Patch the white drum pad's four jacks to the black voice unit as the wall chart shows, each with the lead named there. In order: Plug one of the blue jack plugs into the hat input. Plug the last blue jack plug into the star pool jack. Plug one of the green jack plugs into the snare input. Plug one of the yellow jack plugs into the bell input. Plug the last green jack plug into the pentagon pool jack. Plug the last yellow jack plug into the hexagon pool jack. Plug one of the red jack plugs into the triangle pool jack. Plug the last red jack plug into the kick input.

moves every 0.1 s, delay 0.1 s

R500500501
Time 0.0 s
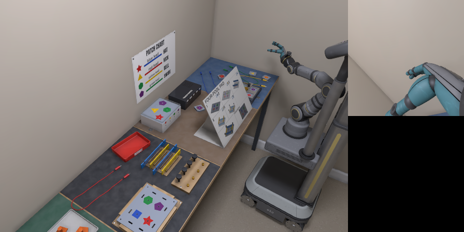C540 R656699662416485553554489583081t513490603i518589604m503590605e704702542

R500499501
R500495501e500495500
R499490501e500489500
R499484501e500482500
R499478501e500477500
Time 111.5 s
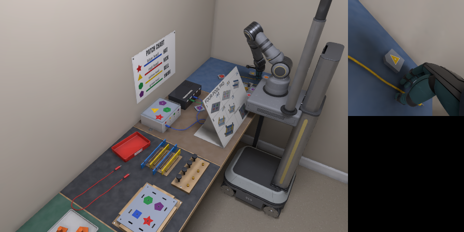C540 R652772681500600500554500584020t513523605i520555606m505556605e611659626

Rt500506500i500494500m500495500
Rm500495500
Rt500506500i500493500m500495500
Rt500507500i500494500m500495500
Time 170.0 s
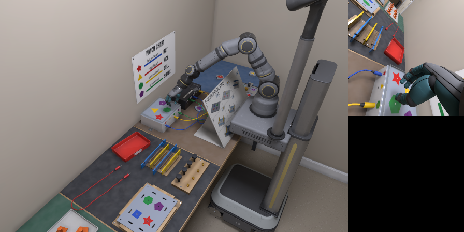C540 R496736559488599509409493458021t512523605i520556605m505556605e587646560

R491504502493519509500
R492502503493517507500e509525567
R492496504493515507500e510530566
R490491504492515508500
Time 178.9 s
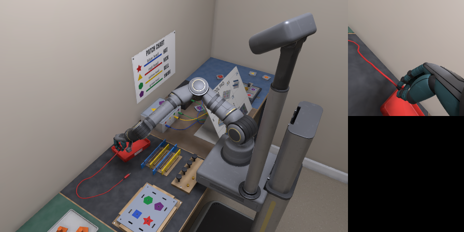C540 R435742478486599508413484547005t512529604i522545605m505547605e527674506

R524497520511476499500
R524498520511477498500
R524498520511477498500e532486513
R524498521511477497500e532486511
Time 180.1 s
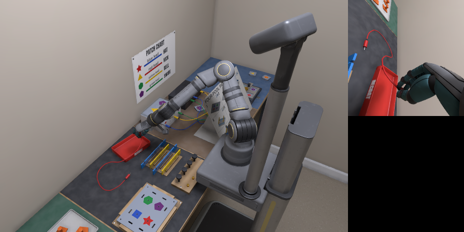C540 R457739498479592532406490467004t512529604i522545605m505547605e555656512

R521500519509482495500e488461438
R520497520509483496500
R522496523508482495500
R528500526508480493500
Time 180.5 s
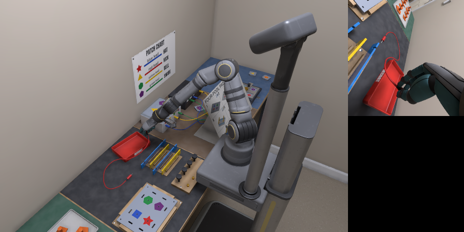C540 R464740505477590538415501447005t512529604i522545605m505547605e554645496

R534507531508479491500
R540512536507478489500
R545517540504477489500
R549521544501477489500
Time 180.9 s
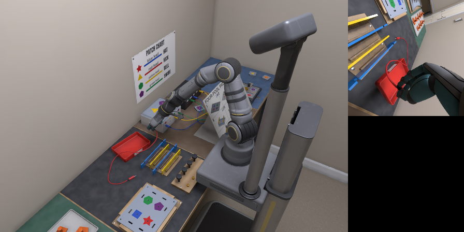C540 R473741514475588541430513430004t512529604i522545605m505547605e554642491

R552523547500477489500
R553524548499477489500
R553525548499476490500
R550524546499477490500
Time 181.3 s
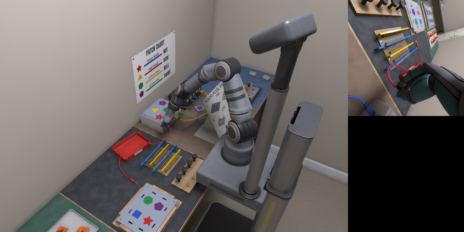C540 R487747526475590536449520416004t512529604i522545605m505547605e555646498

R545521541499480492500
R536517533499484493500
R523510520499490496500
R511505510
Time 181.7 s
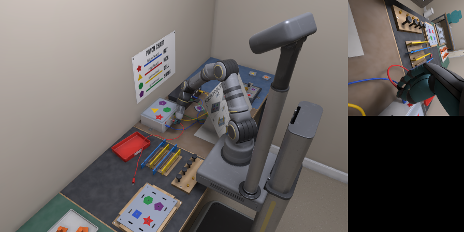C540 R503754540476593529473523406004t512529604i522545605m505547605e555653508

hold
hold
hold
hold
hold
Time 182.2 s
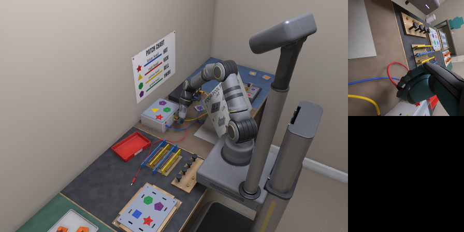C540 R507756544477593527480523405004t512529604i522545605m505547605e555654509

hold
R499500500
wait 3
R499503500498505496500
R498505500497510492500
R497508501496514489500
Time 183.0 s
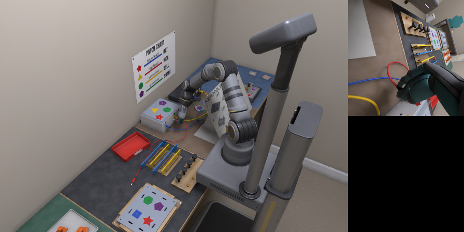C540 R507757544479594527478522405004t512529604i522545605m505547605e555654510

R496509501496516488500
R496509501496517488500
R496509501497518488500
R494509503498518488500
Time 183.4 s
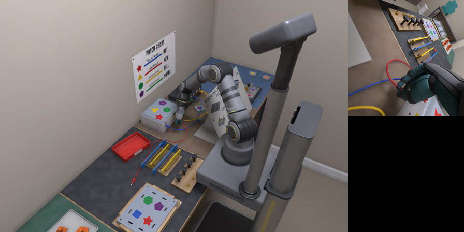C540 R506760544494597525466521408004t512529604i522545605m505547605e550657510

R492509504498517488500
R489507506499513490500e480513500
R487505507499508493500
R489502506500504497500
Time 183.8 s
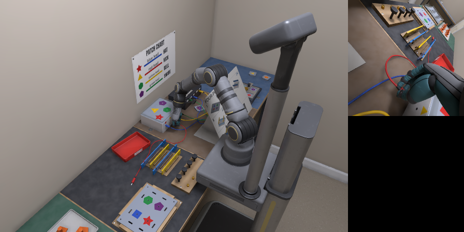C540 R504763545512597522452525416004t512529604i522545605m505547605e545660510

hold
hold
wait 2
R499499502
R498499503
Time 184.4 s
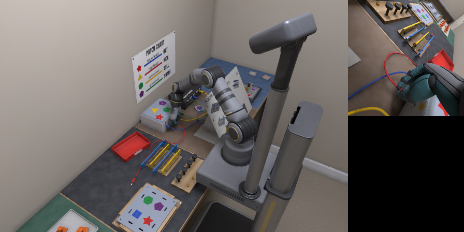C540 R502763546514597522451526417004t512529604i522545605m505547605e542663510

R497499503
R497500503
R496500503
R496500503
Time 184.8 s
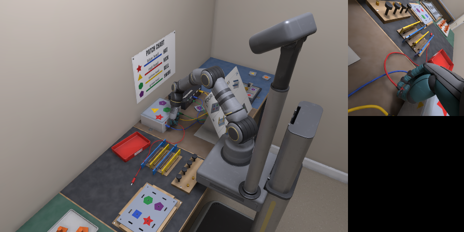C540 R501763547514597522451526417004t512529604i522545605m505547605e542663511

hold
R497499502
hold
hold
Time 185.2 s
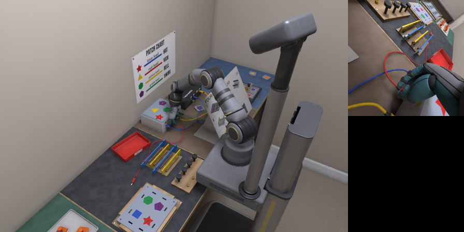C540 R500763548514597522451526417004t512529604i522545605m505547605e541664511

R499500501
hold
hold
R499500501
R497500502
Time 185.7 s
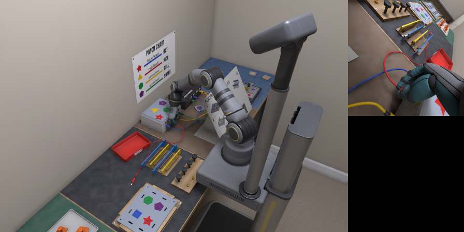C540 R500763548514597522451526417004t513529604i522545605m505547605e541664511

R495499503
R493499505
R492499506
R491499506
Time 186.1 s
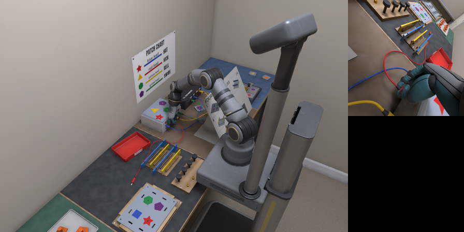C540 R499763549514597521451526417004t513529605i522545605m505547605e541665511

R491498506
R491499506
R491499506
R492499506
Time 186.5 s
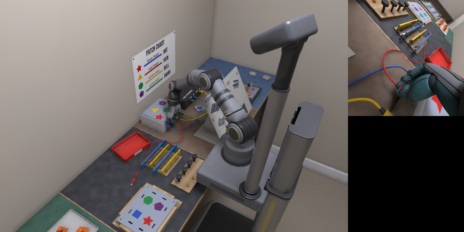C540 R497763549515597521451526417004t515530604i523546605m505547605e540667512

hold
hold
hold
R499500501
R503500499
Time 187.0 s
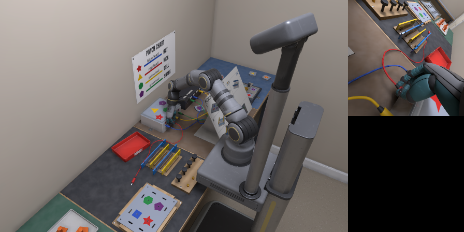C540 R497763550515597521451526417004t516530605i523546605m505547605e539667512

R503500499
hold
hold
hold
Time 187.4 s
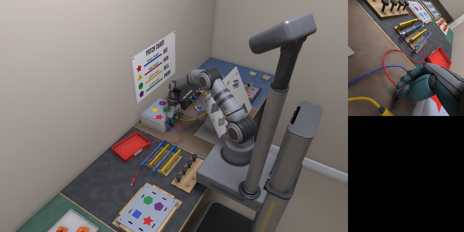C540 R497763549514597522451526417004t514530604i522545605m504547605e540666512

R501500500
hold
Rt501521491i496490496m500490495
R499500501t500512496i497496498m500496498
Rt499501499i498503500m501502500
Rt499498500i499506500m501504500
Rt499497500i499505500
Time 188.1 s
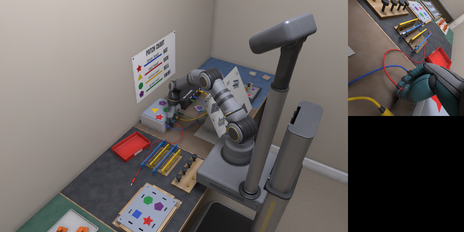C540 R497763550514597522451526417006t514529604i521547605m505549605e540666512

Ri499504500m500503500
Rm500501500
Ri500500499
R500496500t500497500i500502500m500502500
R502481499501500501500t500496500i500504500m500504500
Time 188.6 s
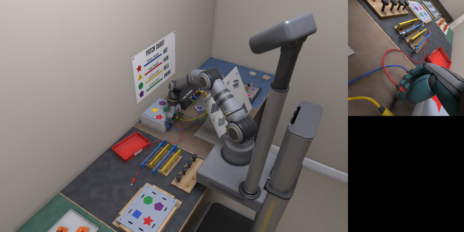C540 R497763550514597522451526417013t513526604i520552605m505552605e540666512

R503462497502500502500
R502445493503501504500
R499437487504502505500
R487443475505506507500
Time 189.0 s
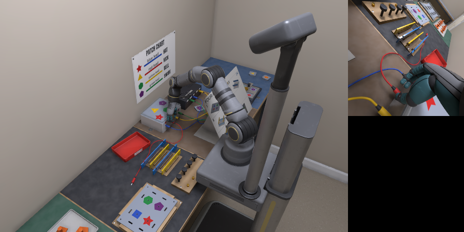C540 R497754549512596523450526418021t513523604i520556605m505556605e543660509

R475455462505510509500
R462473452505514510500
R456487447505516511500
R453496445505517511500
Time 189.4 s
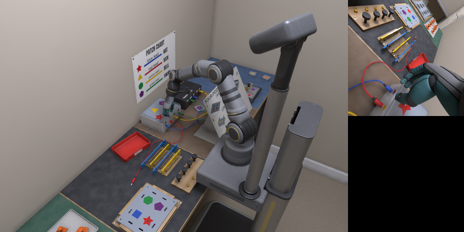C540 R491738539506596528440526424021t513523604i520556605m505556605e548648497

R452500444505517512500
R451501444505517512500
R451501444505517512500
R451501444504517512500
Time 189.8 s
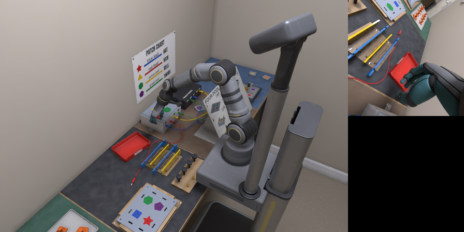C540 R475737521500594533424522438021t513523604i520556605m505556605e548643488

R451501443504517513500
R452502442503517514500
R455504441502518514500
R463507441500520513500
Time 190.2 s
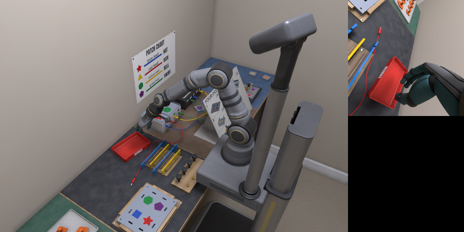C540 R460738504495592538412514455021t513523604i520556605m505556605e543643480

R473511441498521513500
R484513442495522512500
R493516445493522511500
R499517448492522510500
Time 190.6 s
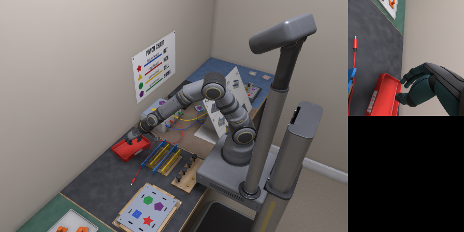C540 R450741484491592538403500476021t513523604i520556605m505556605e536645463

R503519450491523508500e501519435
R506520451491523507500e507528425
R507521452491523506500e517549404
R506518454492521506500
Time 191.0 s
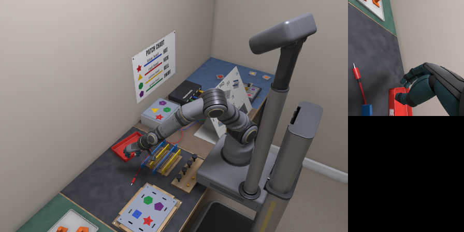C540 R450748468492595531400491502021t513523604i520556605m505556605e536651443

R503511457493518507500
R501503468495512506500
hold
R500500494499503502500
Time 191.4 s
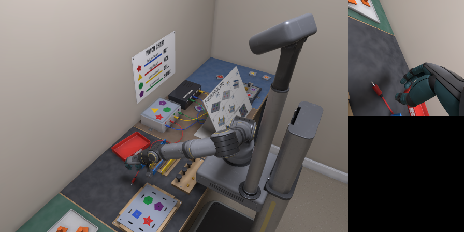C540 R452753454492597525404486524021t513523604i520556605m505556605e545672413

hold
hold
hold
hold
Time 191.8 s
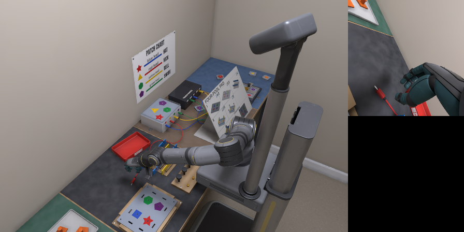C540 R452753452491597524405485527021t513523604i520556605m505556605e547676411

hold
hold
R501500502
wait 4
R498513506493500497500i500499500m500499500
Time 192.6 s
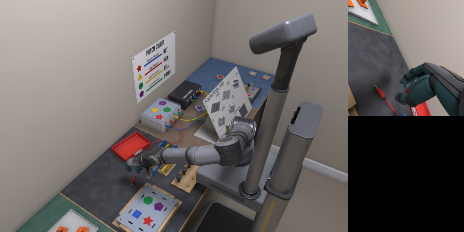C540 R452753452491597524405485527021t513523604i520556605m505556605e547675411

R496526509486500495500e464473537
R494538512481501493500e454478544
R493541511481500494500
R494538508485500495500
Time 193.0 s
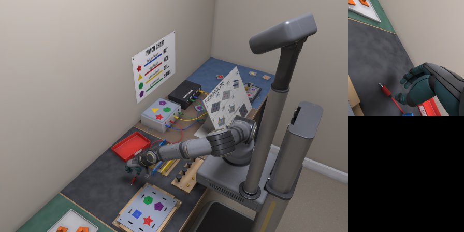C540 R451760454496599513404492528020t513523604i520555605m505555605e538670419

R496532505
R498521503495500499500
hold
hold
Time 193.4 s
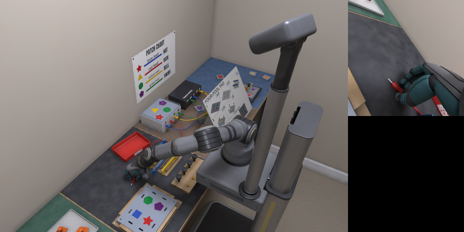C540 R450771456500600501404500529020t513523604i520555605m505555605e529674424

Rt500503500i500498500m500497500
Rt500505500i500496500m500495500
Ri500496500
Rt500506500i500496500m500495500
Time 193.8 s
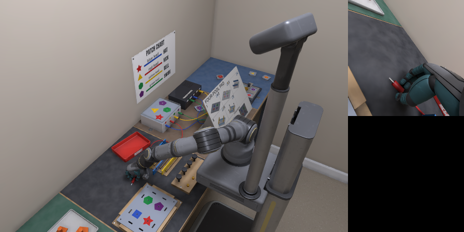C540 R450772456500600500404500529018t513523605i520554605m505553605e529674424

Rt500507500i500496500m500495500
Rt500507499i500495500m500495500
Rt500509499i500495500m500495500
Rt500510499i500495500m500495500
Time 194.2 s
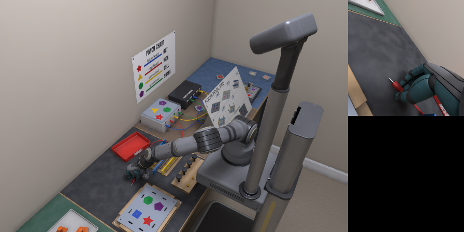C540 R450772455500600499404500529011t513525606i520549605m505547605e529674424

Rt500508498i500498499m500498499
Rt501517494i499495497m499495496
Rt502525490i498491496m499492495
Rt503527489i498490496m499491495
